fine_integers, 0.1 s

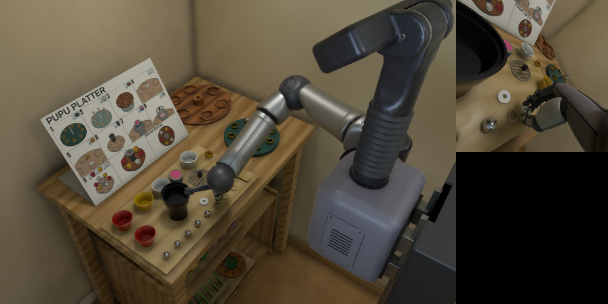R 455 -74 46, 0 0 -100, 58 -82 0, 11, tips 12 25 104, 20 49 106, 5 48 105, -8 34 50. Base. Camera -53 555 975, 44 -59 -68, -80 -60 0
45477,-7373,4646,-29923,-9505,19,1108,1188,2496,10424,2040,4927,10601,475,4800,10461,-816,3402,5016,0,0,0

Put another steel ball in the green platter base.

46029,-13007,7018,-30095,-8898,33,0,1488,4001,9922,1813,3932,10228,474,4200,10159,-816,3452,4816,1,-6,-1
